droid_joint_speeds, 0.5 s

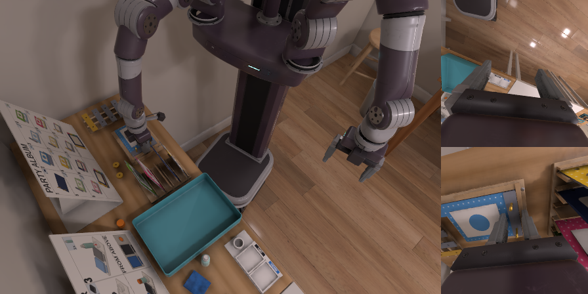R joints -2 72 10 85 -1 14 19, 471 -176 845, -1 0 -100, 29 96 -1, 32. L joints 48 12 31 100 0 37 -48, 302 453 1110, 0 0 -100, 0 100 0, 94. Torso joints 860. Base. Camera 828 361 1765, -48 -27 -83, -56 82 6

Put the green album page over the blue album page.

[0.00, -0.11, 0.02, 0.09, 0.01, -0.02, 0.00, 0.56, 0.00, 0.00, 0.00, 0.00, 0.00, 0.00, 0.00, 0.00, 0.000, 0.000, 0.000, 0.000]
